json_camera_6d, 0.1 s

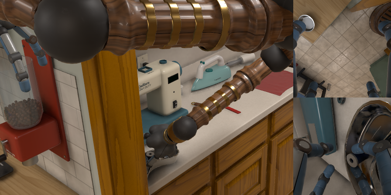R 5 201 1644, -43 35 83, -24 84 -48, 60, tips 0 -40 179, 40 3 178, 3 40 178, -40 0 179. L -340 -56 990, 8 90 43, 72 -35 60, 195, tips 0 110 179, 110 0 179, 0 -110 179, -110 0 179. Camera 953, -8 -90 -43
{"right": {"position": [0.005, 0.201, 1.644], "rotation": [0.868, 0.411, 0.278, -0.244, 0.842, -0.481], "gripper": 0.060, "thumb": [0.000, -0.040, 0.179], "index": [0.040, 0.003, 0.178], "middle": [0.003, 0.040, 0.178], "ring": [-0.040, 0.000, 0.179]}, "left": {"position": [-0.340, -0.056, 0.990], "rotation": [-0.693, -0.256, 0.674, 0.717, -0.350, 0.603], "gripper": 0.195, "thumb": [0.000, 0.110, 0.179], "index": [0.110, 0.000, 0.179], "middle": [0.000, -0.110, 0.179], "ring": [-0.110, 0.000, 0.179]}}

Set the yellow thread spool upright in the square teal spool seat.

{"right": {"position": [0.005, 0.194, 1.641], "rotation": [0.868, 0.411, 0.278, -0.244, 0.842, -0.481], "gripper": 0.061, "thumb": [0.000, -0.040, 0.179], "index": [0.041, 0.001, 0.179], "middle": [0.000, 0.041, 0.179], "ring": [-0.040, 0.000, 0.179]}, "left": {"position": [-0.340, -0.056, 0.990], "rotation": [-0.693, -0.257, 0.674, 0.717, -0.349, 0.604], "gripper": 0.195, "thumb": [0.000, 0.110, 0.179], "index": [0.110, 0.000, 0.179], "middle": [0.000, -0.110, 0.179], "ring": [-0.110, 0.000, 0.179]}}
